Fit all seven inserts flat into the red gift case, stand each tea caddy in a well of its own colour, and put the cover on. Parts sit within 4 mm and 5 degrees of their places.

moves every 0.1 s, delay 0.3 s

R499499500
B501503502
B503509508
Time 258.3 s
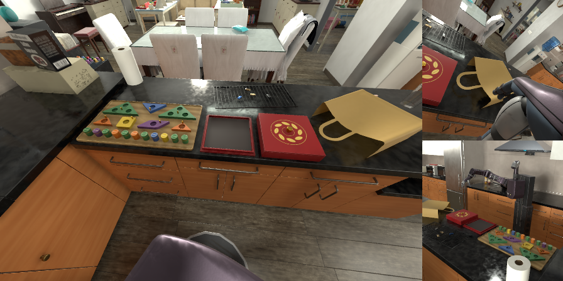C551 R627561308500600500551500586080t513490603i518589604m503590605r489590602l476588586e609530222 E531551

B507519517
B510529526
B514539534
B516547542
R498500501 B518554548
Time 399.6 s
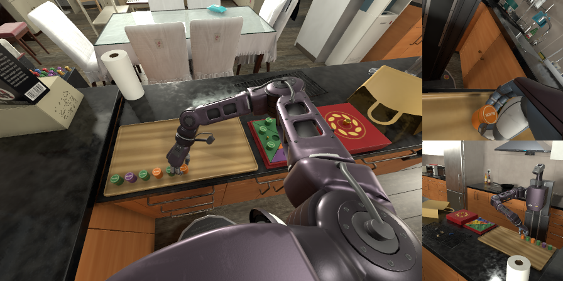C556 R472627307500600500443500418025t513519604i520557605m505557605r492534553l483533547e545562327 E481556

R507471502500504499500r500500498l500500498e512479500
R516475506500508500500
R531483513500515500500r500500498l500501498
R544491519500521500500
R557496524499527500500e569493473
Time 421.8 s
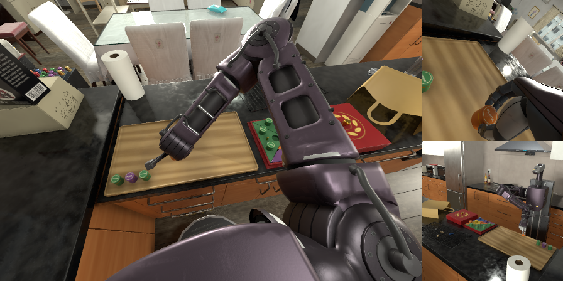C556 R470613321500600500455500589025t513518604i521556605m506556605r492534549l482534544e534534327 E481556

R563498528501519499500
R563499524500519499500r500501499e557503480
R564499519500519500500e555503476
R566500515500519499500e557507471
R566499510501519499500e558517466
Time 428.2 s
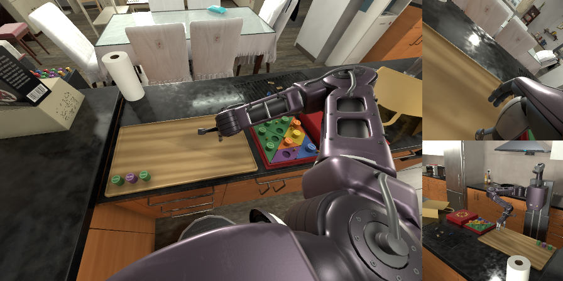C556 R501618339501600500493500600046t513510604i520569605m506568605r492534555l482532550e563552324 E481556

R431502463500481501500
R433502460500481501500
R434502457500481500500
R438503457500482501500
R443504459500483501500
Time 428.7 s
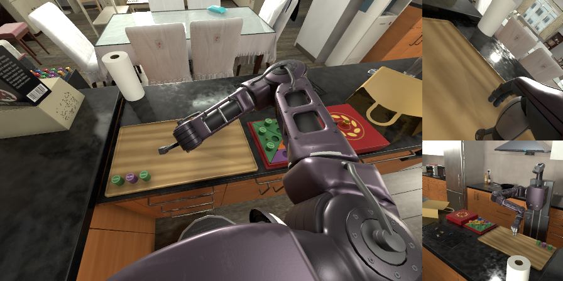C556 R465619323501600500460500592046t513510604i520569605m506568605r492534555l482532550e532554329 E481556

R452506464500486501500e444482485
R462507472500489500500e453479485
R474506481501493500500e469491488
R484504487500496501500e487510494
R494502494500498501500e496507498
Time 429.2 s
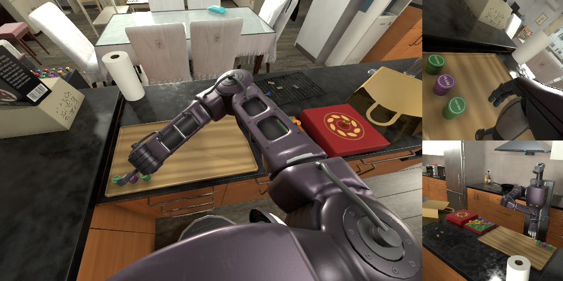C556 R441621306500600500440500580046t513510604i520569605m506568605r492534555l482532550e505551323 E481556

Re500503500
R500500499
hold
hold
hold
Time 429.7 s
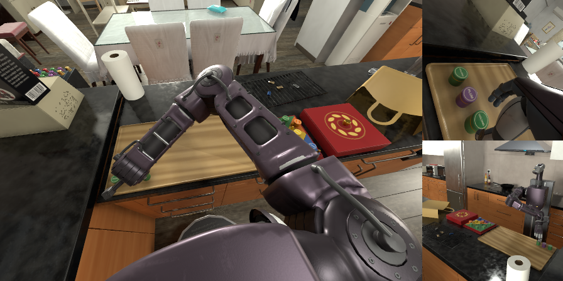C556 R436621302500600500435500576046t513510604i520569605m506568605r492534555l482532550e502553322 E481556

hold
R501500499
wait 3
R500506498t500505500i500495500m499495500
R500512498
R500515498t500505500i500495500m500495500
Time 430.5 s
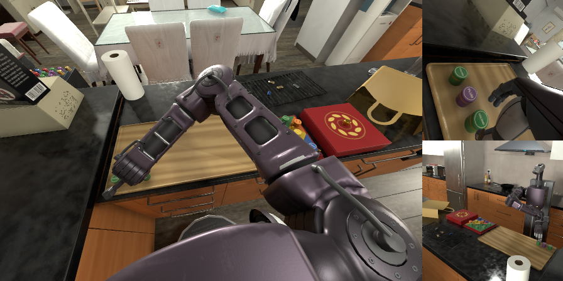C556 R436621302500600500435500576046t513510604i520569605m506568605r492534555l482532550e502553322 E481556

R500513499t500504500i500495500m500495500e501515499
R500509499t500504500i500495500m500495500e503514500
R500505500t500504500i500495500m500495500e502508500
Rt500504500i500494500m500495500
Rt500499500i500494500m500495500
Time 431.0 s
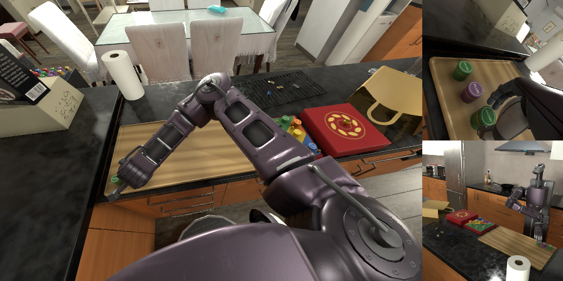C556 R436627301500600500435500576031t513517604i520561605m505560605r492534555l482532550e503559321 E481556

Rt500502499i500499499m500499499
Rt500508499i500498499m500498499r500500499l500501499
R500496499t501514497i499497498m500497498r500500497l501500498
R500490499i499495499m500495498l501500498
R499480499t501512498i499494499m500494498l501500498e500480502
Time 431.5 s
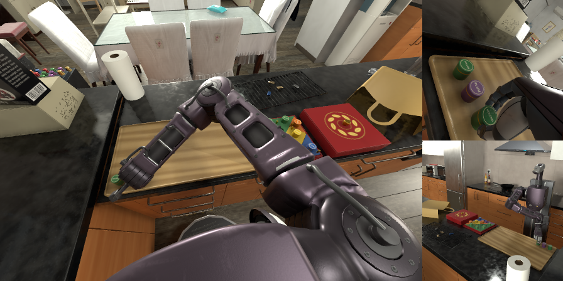C556 R436628302500600500435500576027t513517604i520557605m505557605r492534555l482533550e503559321 E481556

R501472500i499493499r500500498l501500498e500472502
R507470503500501500500r500500498e505463503
R516474508500502500500r500500498l500500498e509458502
R531483517500504500500e524461507
R544491525500505500500r500500498l500500498e537473510
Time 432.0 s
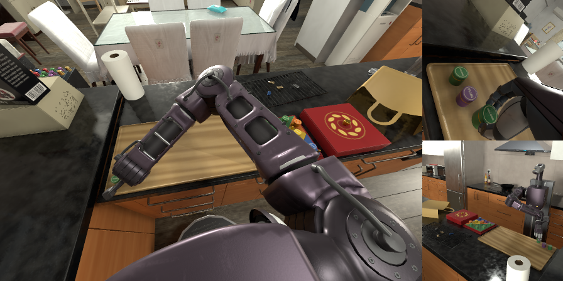C556 R438617302500600500436500577026t513519604i520557605m505557605r492533551l483533546e503550322 E481556

R558495532500507499500e555485514
R564496535500508499500e566490513
R569496536500508499500r499501499l500501499e574492508
R570497534500508500500e582498502
R570497531500508500500e584499494
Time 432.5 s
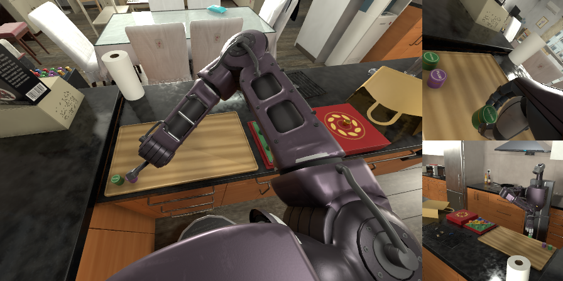C556 R458613314500600500443500582026t513519604i520557605m505557605r492533549l483533544e523538327 E481556

R571498530500509499500
R571498527500509499500r500501499l500501499e584508476
R572499525500508499500e588520465
R574500522500508499500e587527454
R574501519500508499500e579528445
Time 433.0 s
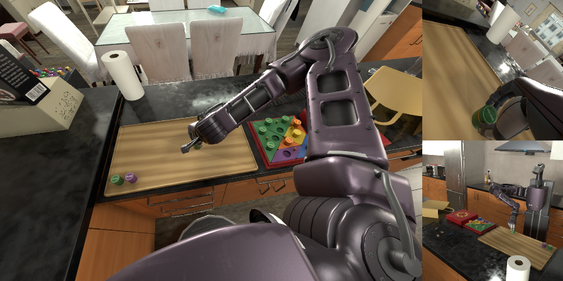C556 R491612330500600500454500589026t513519604i520557605m505557605r491534548l482534543e562538323 E481556

R576501517500509500500e567522438
R576501515501509500500
R576502513501509500500
R576503511500509499500
R574503509500508499500
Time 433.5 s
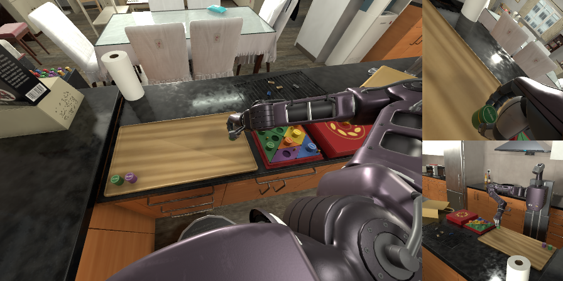C556 R530613340499600500468500595026t513519604i520557605m505557605r492535547l482535543e597549298 E481556

R568503507500507499500
R557507505500506499500e512512460
R544509504500505499500
R530509503
R518505502500502500500
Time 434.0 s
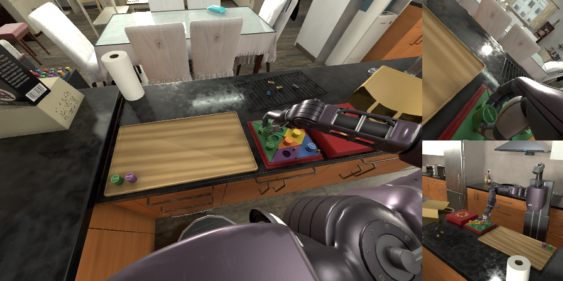C556 R560615344500600500479500598026t513519604i520557605m505557605r492535547l482535543e609556272 E481556

R508502501
hold
hold
R499500500
hold
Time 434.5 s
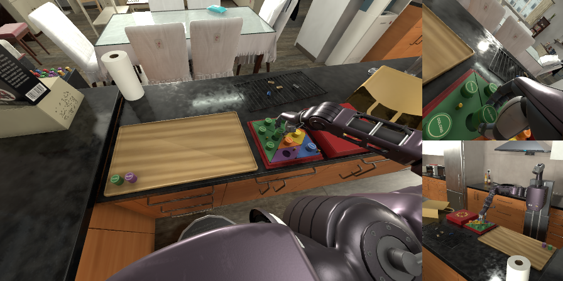C556 R569617344500600500482500598026t513519604i520557605m505557605r492535547l482535543e610557267 E481556

hold
hold
R498500500
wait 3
R499507502494500503500
R500514504489500505500
R501516505490500505500
R500512504495500503500
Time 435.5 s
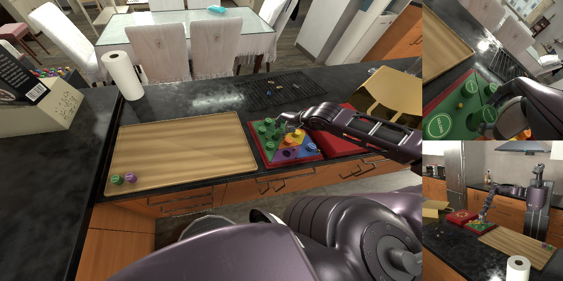C556 R569617345500600499482500598026t513519604i520557605m505557605r492535547l482535543e610557268 E481556

R500507501
R499503500501500499500
R499502498505500497500
R498503497507500496500
R498505497508501497500
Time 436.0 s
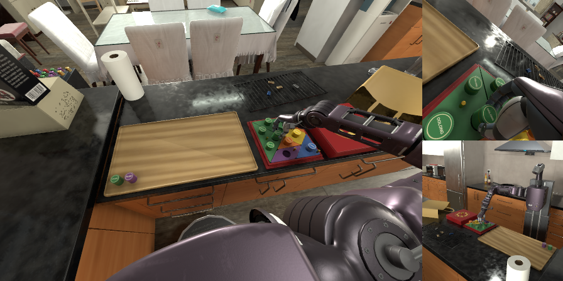C556 R570623346494599489482510598026t513519604i520557605m505557605r492535547l482535543e609556273 E481556

R498505498506500497500
R498504499
hold
hold
hold
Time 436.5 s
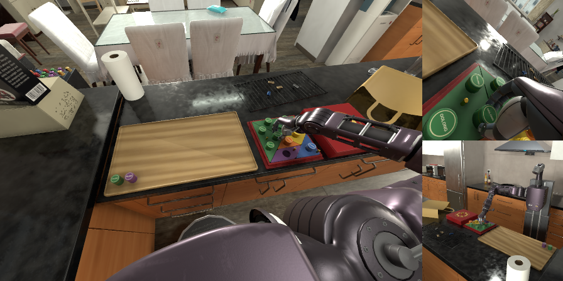C556 R569625345499600498482502598026t513519604i520557605m505557605r492535547l482535543e609556271 E481556

R499500500t501506499i500497500m500498500r500501500
R499501500t500499500i500499500m500499500r500500499
Rt500498500i500502500m500502500r500499500
R499499500t500496500i500504500m500504500r500499500
R499495499t500491500i500512500m500512500r500500501l500500501
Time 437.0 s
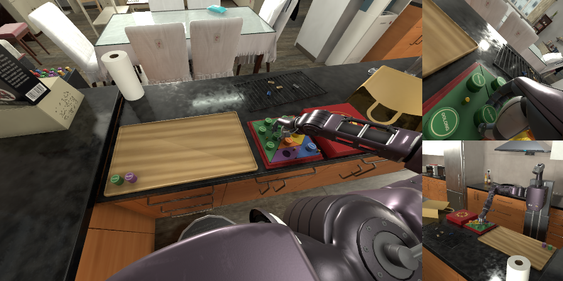C556 R569626345499600498482501598027t513518605i520558606m505558606r492535547l482535543e609556272 E481556

R498490499m500510500r500500504l500499502
R490484499501499500500t500496500i500506500l500498505
R480481498501498500500
R464484497500497500500t500501500r500501503
R449491495500496500500r500500503
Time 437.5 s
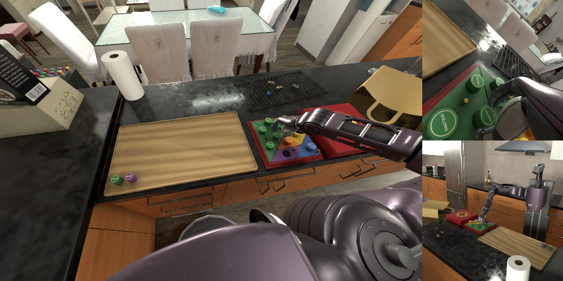C556 R568623345499600499482501598047t513509605i520569606m505569606r492534550l482533545e609556271 E481556

R435495494500494500500l501500501
R426497492500493500500r500500502l501500501
R423497490500492500500l501500501
R422497488500492500500r500500501l500500501
R423498486500492500500r500499501l500500501e454493560
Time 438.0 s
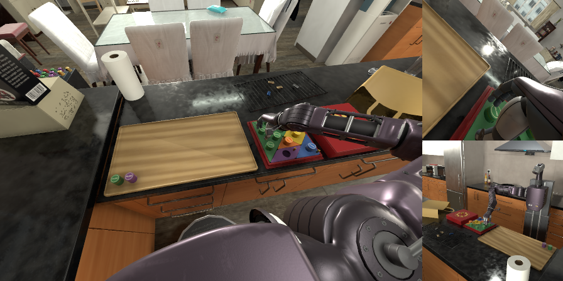C556 R545618343499600499474501597046t513510605i520569606m505569605r492534554l482533548e605553285 E481556

R423498485500492500500l500500501e447494559
R424498483500492500500e439497555
R425499481500493500500e434500548
R427500478500493500500e431502541
R426500476501492500500e425502534
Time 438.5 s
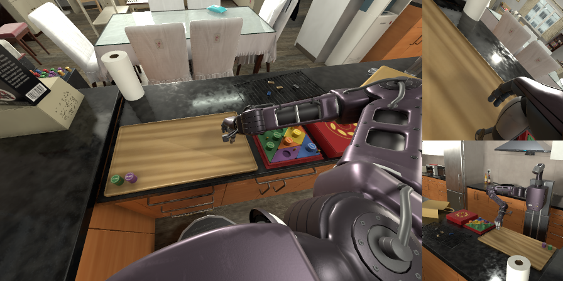C556 R508617336500600499462501592046t513510605i520569606m505569605r492534556l482532550e581550313 E481556

R427500474501492501500
R428500472500492501500
R429501469500493500500
R430502468500493500500
R430503466501492500500
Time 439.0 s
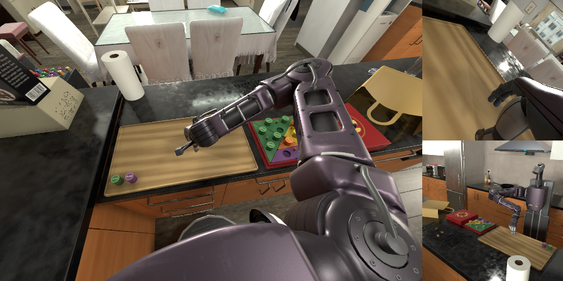C556 R474617325500600499451500587046t513510605i520569606m505569605r492534556l482532550e546552328 E481556

R431503465501492501500
R434503466501493501500
R440503468500493500500e430475477
R450505472500494500500e446484479
R460506479501496500500e464505482
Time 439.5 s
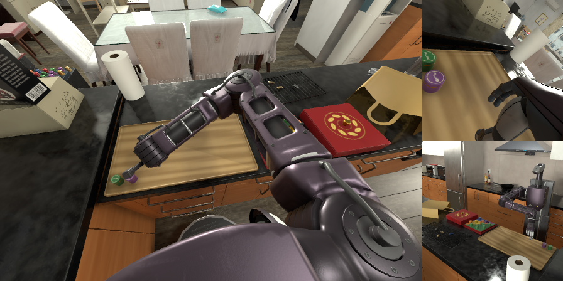C556 R439619308500600500440500580046t513510605i520569606m505569605r492534556l482532550e512559325 E481556

R474508485500497501500e484528489
R485505492e490519492
R493502496e497509497
Re498505498
hold
